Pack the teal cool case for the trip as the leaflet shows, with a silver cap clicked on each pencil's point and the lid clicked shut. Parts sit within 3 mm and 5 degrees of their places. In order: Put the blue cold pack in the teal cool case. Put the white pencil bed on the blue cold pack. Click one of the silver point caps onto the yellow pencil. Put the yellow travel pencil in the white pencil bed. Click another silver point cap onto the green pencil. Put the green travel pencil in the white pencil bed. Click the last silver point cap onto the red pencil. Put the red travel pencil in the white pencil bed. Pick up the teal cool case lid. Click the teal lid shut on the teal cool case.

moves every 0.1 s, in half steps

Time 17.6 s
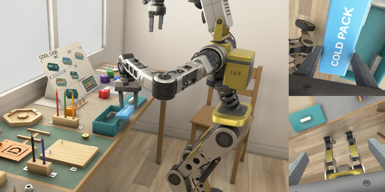C522 R520569669500600500544500590110e584527699 L491642571508599491405510528055e523594513

hold
hold
L480500506
L457500514500502500500
L439502519
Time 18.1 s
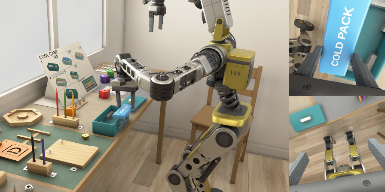C522 R520569669500600500544500590110e584527699 L486642572508599491405510529055e520596516

L434504521
L446520516500502500500
L463536511
L483542506
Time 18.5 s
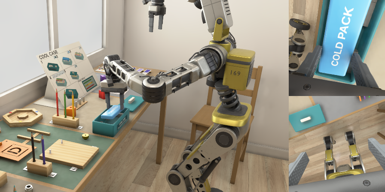C522 R520569669500600500544500590110e584527699 L474647576509599491405511530055e514602524

L496538502
L500526500
L500514500
L502506504
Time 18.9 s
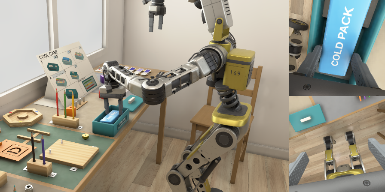C522 R520569669500600500544500590110e584527699 L474653576508599491405511530055e514604524

L503502507503500499500
L501502503508500498500
L498502499510500499500
L497502498
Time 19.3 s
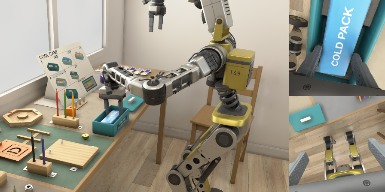C522 R520569669500600500544500590110e584527699 L474654576509600496405510530055e515603523

L496502500503500502500
L497506501505500510500
L501510498509500517500
L502508497510500511500
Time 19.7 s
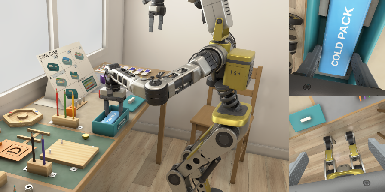C522 R520569669500600500544500590110e584527699 L473656576502600501405502531055e518602520

L502506497511500502500
L501504498509500496500
L499502497507500497500
hold
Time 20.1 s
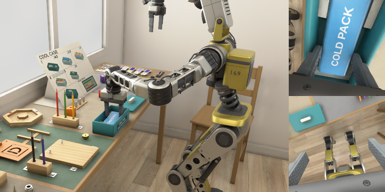C522 R520569669500600500544500590110e584527699 L473657576503600508405500531055e520601518

hold
L500500500500500500500
hold
L500500500500500500510
L500500500500500500508
